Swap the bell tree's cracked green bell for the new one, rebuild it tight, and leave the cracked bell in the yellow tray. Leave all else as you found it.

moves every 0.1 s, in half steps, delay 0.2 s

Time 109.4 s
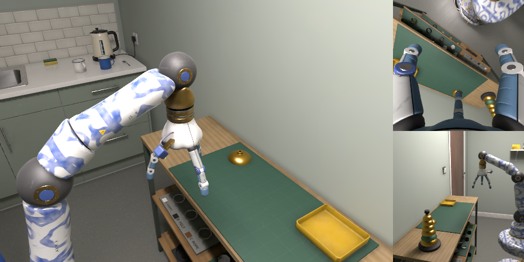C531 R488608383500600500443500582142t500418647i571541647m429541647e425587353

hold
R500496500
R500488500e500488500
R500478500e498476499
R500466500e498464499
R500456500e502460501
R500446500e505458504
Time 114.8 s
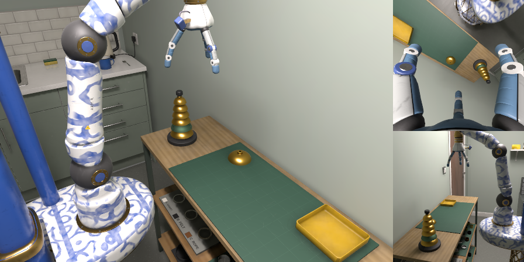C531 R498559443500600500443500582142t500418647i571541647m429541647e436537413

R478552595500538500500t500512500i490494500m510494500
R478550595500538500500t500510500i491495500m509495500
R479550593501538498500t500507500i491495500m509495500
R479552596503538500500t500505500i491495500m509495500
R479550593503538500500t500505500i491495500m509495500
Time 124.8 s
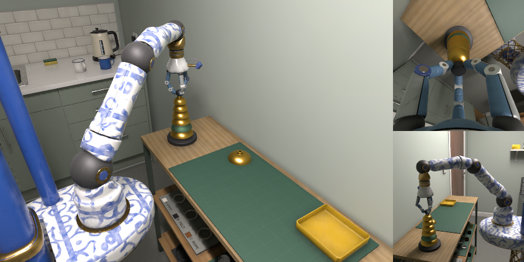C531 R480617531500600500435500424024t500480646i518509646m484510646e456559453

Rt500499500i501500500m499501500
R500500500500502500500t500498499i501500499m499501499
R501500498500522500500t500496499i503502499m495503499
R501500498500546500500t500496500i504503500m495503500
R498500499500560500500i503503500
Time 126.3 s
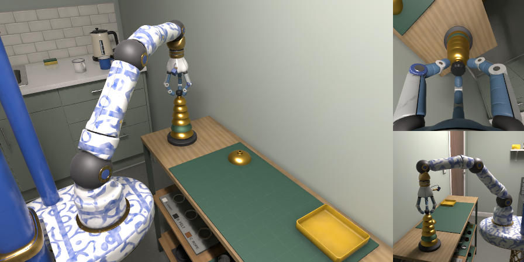C531 R479616531500600500432500573038t500473647i524514646m477513646e450557455

R500500500500616500500
R500500500500614500500
R500500500500616500500
R501500498500616500500
R500500500500616500500
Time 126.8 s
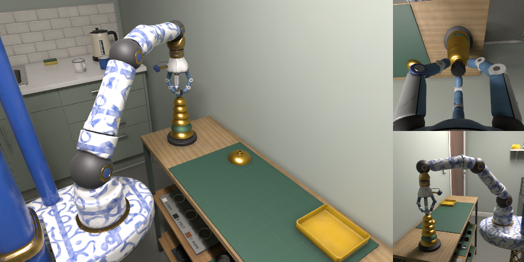C531 R479617531500600500518500598038t500473647i524514646m477513646e447557457

R500500500500616500500
R500498500500616500500
R501498498500616500500
R500498500501616498500
R498500499501614498500
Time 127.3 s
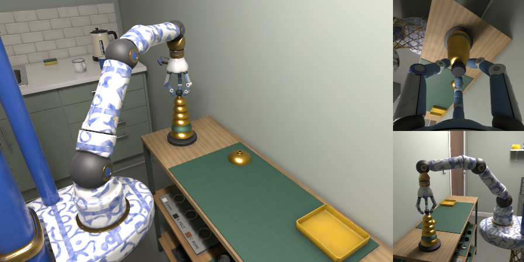C531 R480617531500600500594500534038t500473647i524514646m477513646e443558458

R498500499500616500500
R500500500500616500500
R500500500500616500500t500503500i498499500m502499500
R501498498500616500500t500505500i497498500m504498500e479506512
R501498498500608500500t500505500i497498500
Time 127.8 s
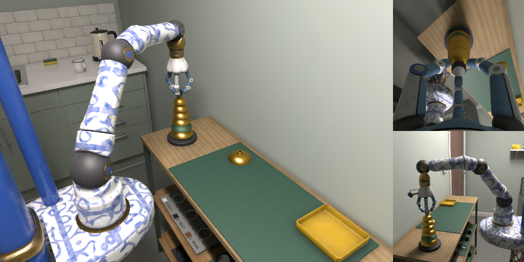C531 R480617531500600500569500428038t500473647i524514646m477513646e439558461

R500500500498570499500t500505500i497498500m504498500
R500500500t500501500i497498500m504498500
R501500498500504500500i497498500m504498500
Ri499499500m504497500
Rt500505498i497498498m503498498
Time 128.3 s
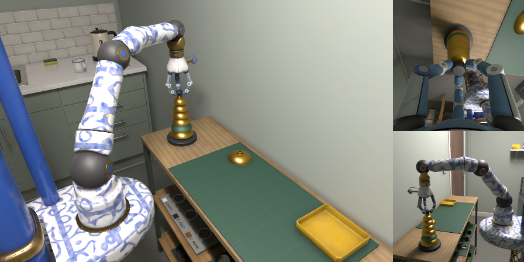C531 R479616531500600500514500401028t500478647i520511646m482511647e436559462

Rt500511496i491495496m509495495
Rt500512495i489494495m511494494
Rt500510496
R503500500
Rt500510496
Rm511493494
Rt500511495i489493494m513492493
Rt500513494i487492493m514491492
R500500500500476500500i486491493m515491492
R500500500500430500500
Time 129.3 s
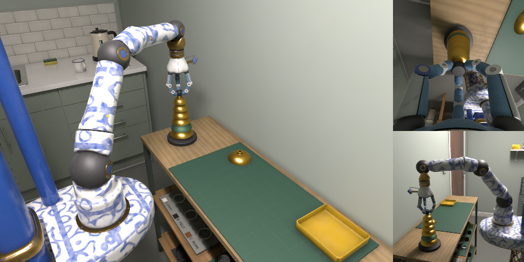C531 R479617531500600500514500401024t500480646i518511646m483510646e436559462

R500500500500396500500
R501500498500386500500
R500500500500384500500
R500500500500384500500
R500500500500384500500
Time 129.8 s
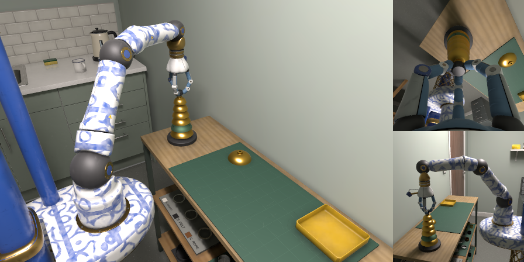C531 R480617531500600500576500435024t500480646i518511645m483510646e439558461

R500500500500384500500
R500500500499384502500
R500500500499384502500
R500500500500384500500i487490493
R500500500500382500500
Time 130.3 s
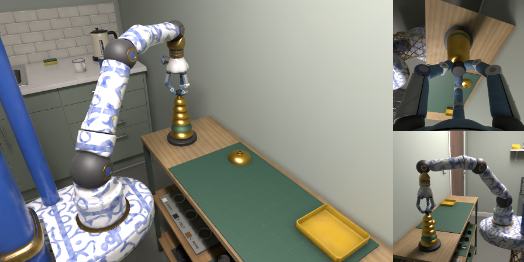C531 R480617531500600500594500533024t500480646i518511646m483510646e442557459

R500500500499384502500
R500500500499384502500
R500500500500384500500
R498500499500384500500
R497500500500384500500
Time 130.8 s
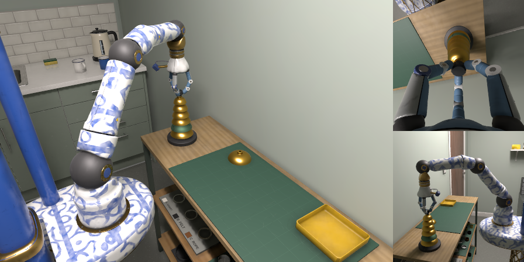C531 R480617531500600500508500600024t500480646i518511646m483510646e447557456

R498500499499384502500
R498498499499384502500
R498500499500384500500
R498500499500384500500i488489493
R498498499500382500500
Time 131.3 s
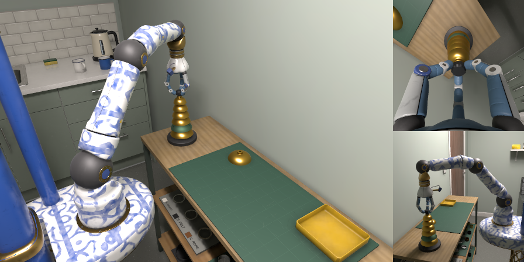C531 R480617531500600500424500565024t500480646i518511645m483510646e450558455

R500498500500382500500
R498500499500384500500
R500500500500384500500t500507497i494495497m508495496
R500498500500386500500t500501500i499500500m500500501
R501498498500410500500t500499500i501501500m499501500
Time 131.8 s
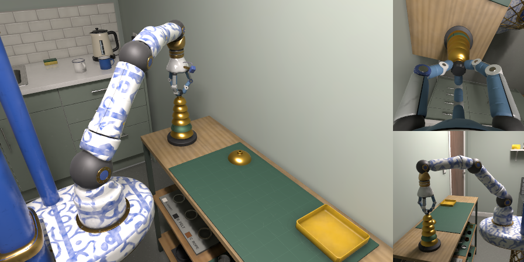C531 R480617531500600500410500457024t500479646i518510646m483510646e455559454

R501500498500452500500t500498500m499501500
Rt500498499i502500499m499501499e494498501
Rt500498500i503501500m498501500
Rt500497500m497502499
Rm497502500
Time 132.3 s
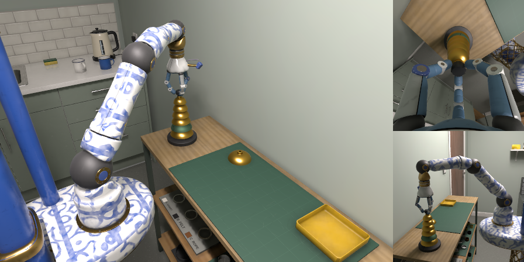C531 R480617531500600500435500424030t500476646i520512645m480511646e456559453

R500498500500526500500t500498500i501501501
R500498500500570500500i501501501
R500500500500602500500t500499500
R500500500500614500500i501500500m499501500
R500500500500616500500i501500500
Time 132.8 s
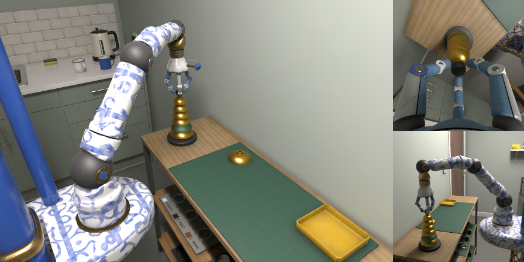C531 R480616531500600500409500458036t500474646i523513647m478513646e455558454

R498500499500618500500
R498500499500618500500
R500498500500616500500
R500500500500616500500
R500500500500616500500
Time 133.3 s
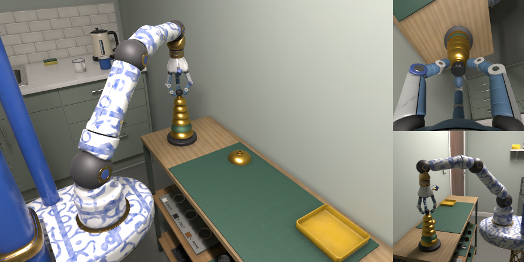C531 R479616531500600500413500548038t500473646i523513647m477514646e451557455

R500500500500616500500
R500500500500616500500
R501500498500616500500
R501498498500616500500
R500498500500614500500
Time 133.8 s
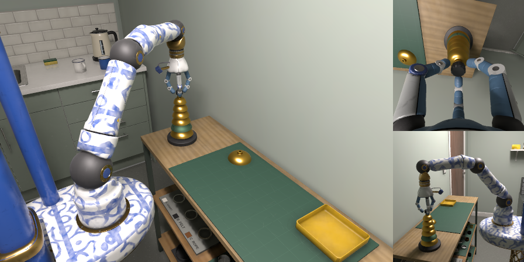C531 R480617531500600500509500600038t500473646i523513647m477514646e447557456

R500500500500614500500
R500500500500616500500
R500500500500616500500
R500500500500616500500
R500500500501616498500
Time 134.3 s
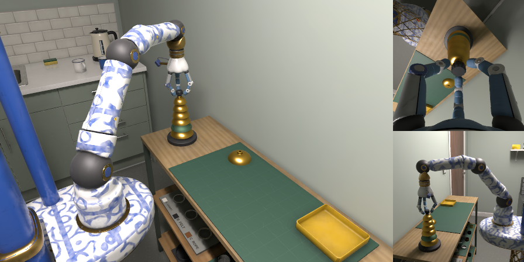C531 R480616531500600500590500543038t500473646i523513647m477514646e444558458

R501498498501616498500
R500498500500616500500
R500500500500616500500
R500500500500616500500
R498500499501616498500t500505500i496498500m503498500
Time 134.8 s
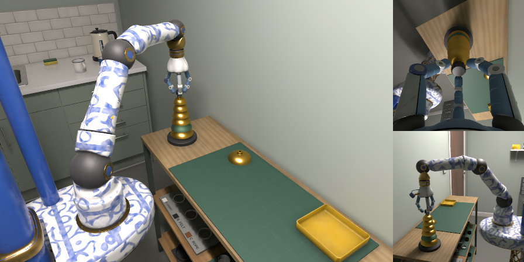C531 R480616531500600500582500443038t500473646i523513647m477514646e440558460

R500500500501616498500
R500500500500590500500t500505500i496498500
R500500500500546500500t500505500i495498500m503498500
Rt500502500i496498500m503498500
Rt500499500i499500500m503498501
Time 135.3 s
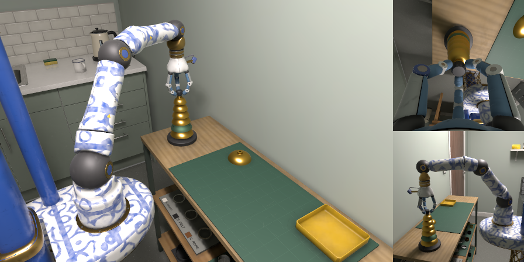C531 R480617531500600500515500401029t500478647i520511647m480512646e437559462

Rt500502499i498499499m500499500
Rt500507497i492495496m506497497
R500500500500492500500t500512495i487492493m511494494
R501498498500454500500t500511496i487493494e500500500
R500498497500412500500
R498498499500390500500i488492494m511494495
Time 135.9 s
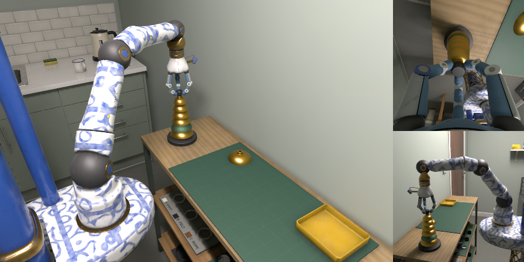C531 R480617531500600500519500402025t500480646i518510646m482510646e437559462

R500498497499384502500t500511495i486491493m513494494
R500498497499382502500t500513495i485490492m515493493
R501498498500382500500t500513494i484490491m515492492
R501498498500384500500
R501498498500384500500
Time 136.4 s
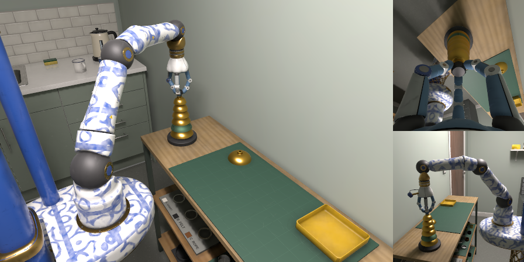C531 R480617531500600500593500463024t500480646i518510646m482510646e441558460

R501498498500386500500
R501498498500384500500
R500498500500384500500
R500498500500384500500
R500498500500384500500
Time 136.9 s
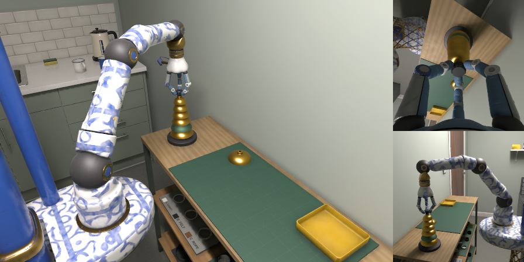C531 R479617531500600500579500561024t500481646i517510646m482510646e444557458

R500498500500384500500
R500498500500384500500
R502498501500384500500
R500498500500384500500
R500498500500384500500
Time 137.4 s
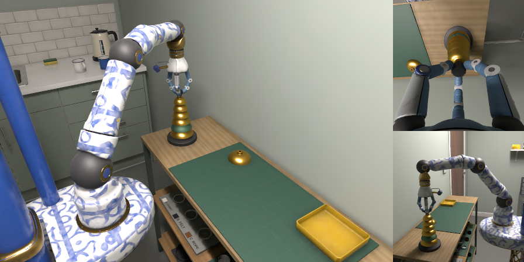C531 R480616531500600500498500600024t500480646i517510646m482510646e447557456

R500498500500382500500
R500498500500384500500i485489492
R499498502500384500500
R499498502500384500500
R499498502500384500500
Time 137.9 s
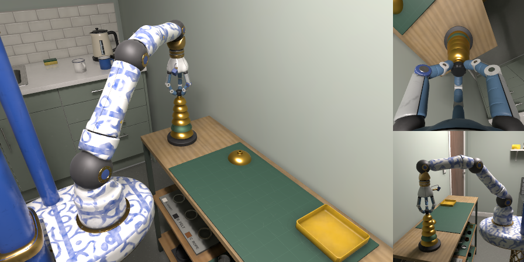C531 R480616531500600500412500548024t500480646i517510646m482510646e452558454

R500498500500384500500t500510496i488492494m512494494
R498498499500384500500t500503498i496497498m504498498e508502496
R498498499500392500500t500499500i501500500m499500500
R497498500500430500500t500499500i501501500m499501500
R500498500500472500500t500499500i501501500m499501500
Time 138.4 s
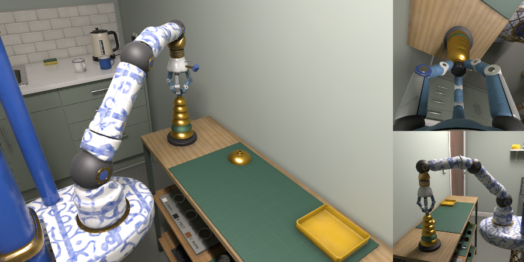C531 R480616531500600500420500440026t500479646i518510646m481510646e456559454

R500498500t500498500i502501500m498502500
Rt500496500i504502500m496502500
Rt500496500
hold
R500500500500508500500
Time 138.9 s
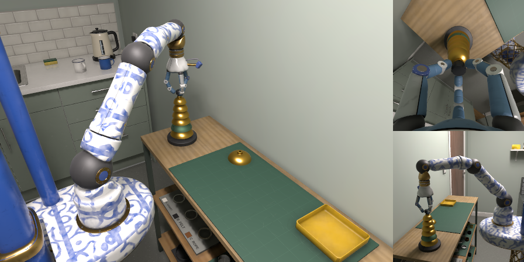C531 R480616531500600500435500424034t500475647i522512647m478512646e456559454

R500500500500546500500
R500500500500588500500m500501501
R498500499500612500500
R500500500500616500500
R500500500500616500500
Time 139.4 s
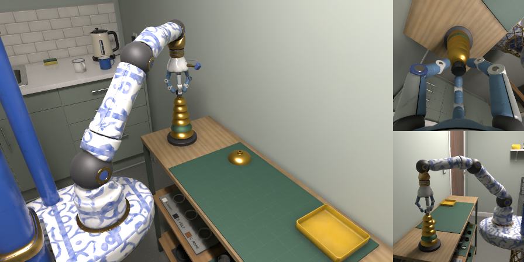C531 R480616531500600500414500448038t500473647i523513647m477513646e455559454

R500498500500616500500
R500498500500616500500
R501498498500616500500
R501500498500616500500
R500500500500616500500
